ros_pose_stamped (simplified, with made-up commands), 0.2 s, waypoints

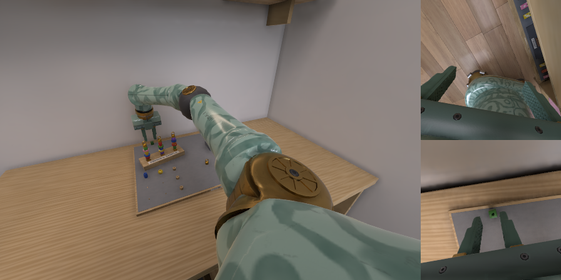R 589 -625 905, 13 -13 -98, -71 -70 0, 30. L 384 147 582, 0 0 -100, 0 -100 0, 110. Base. Head -74 32. Camera 138 -87 1288, 24 -82 -53, -96 -28 0
right_pose: {position: {x: 0.5890, y: -0.6246, z: 0.9052}, orientation: {x: 0.918, y: -0.385, z: 0.088, w: 0.036}}
right_gripper: {position: 0.0297}
left_pose: {position: {x: 0.3844, y: 0.1465, z: 0.5817}, orientation: {x: -1.000, y: 0.000, z: 0.000, w: 0.000}}
left_gripper: {position: 0.1100}
base: {forward: 0.0000, left: 0.0000, turn_left: 0.000}
head: {pan: -1.283, tilt: 0.553}

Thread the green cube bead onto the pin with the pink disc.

right_pose: {position: {x: 0.5888, y: -0.6263, z: 0.9037}, orientation: {x: 0.918, y: -0.385, z: 0.089, w: 0.036}}
left_pose: {position: {x: 0.3843, y: 0.1466, z: 0.5818}, orientation: {x: -1.000, y: 0.000, z: 0.000, w: 0.000}}
base: {forward: 0.0002, left: 0.0002, turn_left: 0.000}
head: {pan: -1.265, tilt: 0.560}
